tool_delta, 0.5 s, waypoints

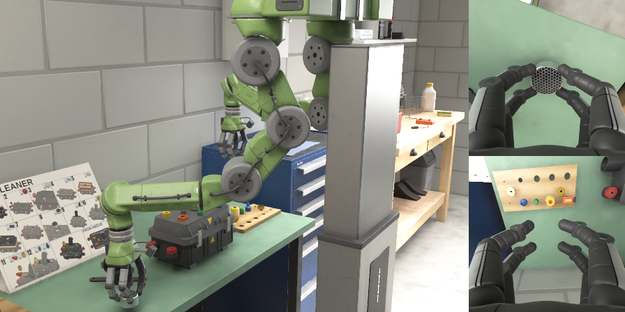R -2 445 1935, 0 100 0, -59 0 -81, 33, tips 18 -25 146, 18 24 147, -18 24 146, -18 -24 146. L -267 655 1251, 6 100 -2, -33 0 -94, 29, tips 19 22 146, 18 -22 145, -18 -21 146, -18 21 145. Base. Camera 1480, 0 23 97, 100 -1 0

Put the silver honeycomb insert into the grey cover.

R500500500500500500501t500500500i500501500m500501500r500500500 L468451389499500523485t500476490i500533485m500533485r500469486 B500500500
